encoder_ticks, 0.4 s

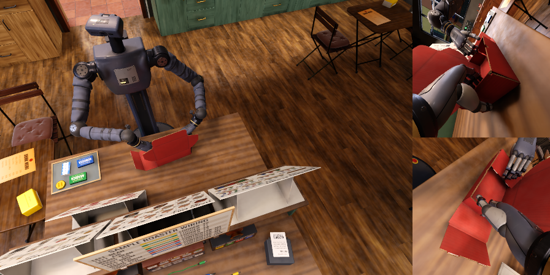R joints 56 24 -69 93 65 -77 -34, 487 -34 66, 12 -29 -95, -5 95 -30, 0, tips 64 95 79, 23 81 105, 5 84 111, -14 79 106, -32 69 91. L joints 0 42 -8 103 88 -58 -85, 470 232 47, 42 -21 -88, -11 95 -28, 58, tips 15 -5 125, 20 -80 125, 3 -77 125, -13 -72 122, -28 -74 109. Torso joints 728. Base. Camera 1353 107 1382, -54 17 -82, 31 95 -1
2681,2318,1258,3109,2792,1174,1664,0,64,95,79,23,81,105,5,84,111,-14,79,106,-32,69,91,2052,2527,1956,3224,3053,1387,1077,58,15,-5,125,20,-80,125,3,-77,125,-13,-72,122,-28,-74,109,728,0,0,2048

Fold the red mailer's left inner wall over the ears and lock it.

2686,2299,1243,3074,2789,1157,1661,0,64,95,79,24,81,106,5,84,111,-15,80,107,-32,69,91,2074,2536,1921,3217,2980,1390,1098,45,15,-6,125,21,-77,125,4,-70,125,-13,-71,122,-28,-74,109,726,0,0,2048
